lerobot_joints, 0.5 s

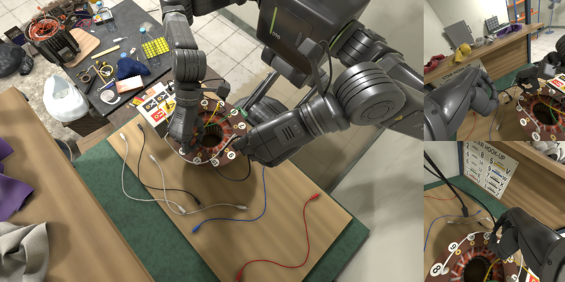R joints 101 9 -78 71 75 -69 53, 583 96 257, -9 27 -96, 96 29 -1, 1, tips 18 34 107, 18 56 109, 7 45 62, -10 43 56, -22 42 51. L joints 125 56 -88 96 96 -65 43, 535 212 408, 16 -36 -92, -97 11 -21, 0, tips 18 -39 107, 19 -51 108, 7 -45 63, -10 -43 56, -22 -42 51. Torso joints 263. Base. Camera 687 294 832, -23 -29 -93, -74 67 -2
{"right_j1.pos": 100.8, "right_j2.pos": 9.0, "right_j3.pos": -78.0, "right_j4.pos": 71.1, "right_j5.pos": 75.5, "right_j6.pos": -68.7, "right_j7.pos": 53.3, "right_grip.pos": 2, "right_thumb_x.pos": 17.7, "right_thumb_y.pos": 34.0, "right_thumb_z.pos": 106.9, "right_index_x.pos": 18.5, "right_index_y.pos": 55.7, "right_index_z.pos": 108.8, "right_middle_x.pos": 6.7, "right_middle_y.pos": 45.2, "right_middle_z.pos": 62.4, "right_ring_x.pos": -9.9, "right_ring_y.pos": 43.1, "right_ring_z.pos": 55.9, "right_little_x.pos": -21.7, "right_little_y.pos": 41.7, "right_little_z.pos": 51.2, "left_j1.pos": 125.5, "left_j2.pos": 56.2, "left_j3.pos": -88.5, "left_j4.pos": 95.9, "left_j5.pos": 96.0, "left_j6.pos": -64.9, "left_j7.pos": 42.9, "left_grip.pos": 0, "left_thumb_x.pos": 17.7, "left_thumb_y.pos": -39.5, "left_thumb_z.pos": 107.4, "left_index_x.pos": 19.4, "left_index_y.pos": -51.1, "left_index_z.pos": 108.3, "left_middle_x.pos": 6.7, "left_middle_y.pos": -44.7, "left_middle_z.pos": 62.8, "left_ring_x.pos": -10.1, "left_ring_y.pos": -43.2, "left_ring_z.pos": 55.7, "left_little_x.pos": -22.0, "left_little_y.pos": -42.0, "left_little_z.pos": 50.8, "t1.pos": 262.7, "forward.pos": 0.0, "left.pos": 0.0, "turn_left.pos": 0.0}

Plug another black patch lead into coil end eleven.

{"right_j1.pos": 97.1, "right_j2.pos": 9.8, "right_j3.pos": -82.4, "right_j4.pos": 73.6, "right_j5.pos": 72.0, "right_j6.pos": -64.2, "right_j7.pos": 55.7, "right_grip.pos": 0, "right_thumb_x.pos": 19.5, "right_thumb_y.pos": 51.9, "right_thumb_z.pos": 96.5, "right_index_x.pos": 22.7, "right_index_y.pos": 38.9, "right_index_z.pos": 97.3, "right_middle_x.pos": 6.8, "right_middle_y.pos": 45.2, "right_middle_z.pos": 62.3, "right_ring_x.pos": -10.0, "right_ring_y.pos": 43.4, "right_ring_z.pos": 55.7, "right_little_x.pos": -21.0, "right_little_y.pos": 40.9, "right_little_z.pos": 51.9, "left_j1.pos": 125.3, "left_j2.pos": 52.4, "left_j3.pos": -91.6, "left_j4.pos": 90.9, "left_j5.pos": 93.3, "left_j6.pos": -63.8, "left_j7.pos": 48.5, "left_grip.pos": 0, "left_thumb_x.pos": 19.8, "left_thumb_y.pos": -57.4, "left_thumb_z.pos": 95.2, "left_index_x.pos": 22.4, "left_index_y.pos": -35.5, "left_index_z.pos": 96.5, "left_middle_x.pos": 6.7, "left_middle_y.pos": -44.0, "left_middle_z.pos": 63.3, "left_ring_x.pos": -10.1, "left_ring_y.pos": -42.9, "left_ring_z.pos": 55.7, "left_little_x.pos": -21.4, "left_little_y.pos": -41.2, "left_little_z.pos": 51.2, "t1.pos": 261.4, "forward.pos": 0.0, "left.pos": -0.1, "turn_left.pos": 0.0}
